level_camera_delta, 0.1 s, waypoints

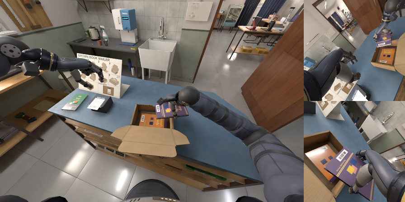R 98 452 371, 0 100 -1, -22 1 98, 96, tips 0 -14 119, 21 112 121, 3 107 123, -13 104 120, -30 110 98. L -251 264 372, 20 97 16, -74 26 -62, 36, tips 15 -21 124, 24 -72 126, 6 -72 125, -10 -40 66, -21 -39 60. Base. Head 0 46. Camera 589, 0 72 70, 100 0 0

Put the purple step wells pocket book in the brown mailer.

R414501503500516500499t497512501i500496501m500489501r501484502l500501499 L500500500500500500501t500501500m500501500r500500500l500500499 B500500500 E497499
